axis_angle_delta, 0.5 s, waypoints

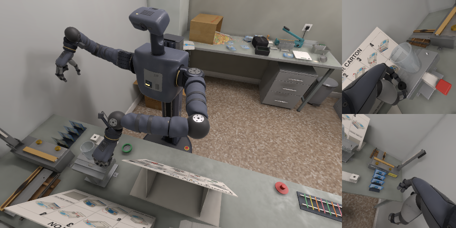R 329 -417 313, 0 0 -100, 98 -17 0, 68, tips 15 5 124, 24 88 125, 6 88 125, -10 40 66, -22 39 60. L 583 44 154, -1 0 -100, -98 19 1, 14, tips 21 -26 124, 15 -69 125, 6 -43 64, -9 -40 58, -22 -41 52. Base. Camera 752 461 811, -62 -33 -72, -48 88 0

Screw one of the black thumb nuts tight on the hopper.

right position: 0.0 -0.2 -0.1; rotation: 0.99 -0.11 -0.08 0.2; gripper: 6.9; thumb: 0.0 0.0 0.0; index: 0.0 0.0 0.0; middle: 0.0 0.0 0.0; ring: 0.0 0.0 0.0; little: 0.0 0.0 0.0
left position: 0.0 -0.2 0.1; rotation: 0.02 -0.01 1.00 32.1; gripper: 1.8; thumb: -0.5 0.3 0.0; index: 0.0 -0.1 0.0; middle: 0.0 0.0 0.8; ring: 0.0 0.0 0.7; little: 0.0 0.0 0.4
base: 0.0 0.0 0.0
